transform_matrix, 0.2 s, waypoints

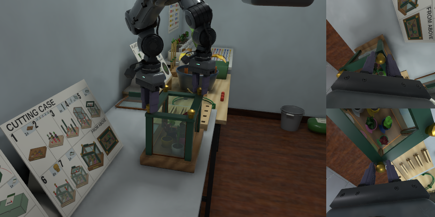R 215 -34 212, 0 0 -100, 82 -58 0, 33. L 382 176 212, 0 0 -100, 71 -70 0, 33. Base. Camera 244 1056 571, 10 -92 -38, -99 -12 3
right matrix: 0.576 0.818 0.001 0.215 0.818 -0.576 0.001 -0.034 0.001 0.000 -1.000 0.212; gripper: 0.033
left matrix: 0.700 0.714 -0.002 0.382 0.714 -0.700 -0.005 0.176 -0.005 0.002 -1.000 0.212; gripper: 0.033
base: 0.000 0.000 0.000

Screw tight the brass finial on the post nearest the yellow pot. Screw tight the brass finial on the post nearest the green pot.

right matrix: 0.142 0.990 0.001 0.214 0.990 -0.142 0.001 -0.034 0.001 0.000 -1.000 0.212
left matrix: 0.299 0.954 0.000 0.382 0.954 -0.299 -0.005 0.176 -0.005 0.002 -1.000 0.212
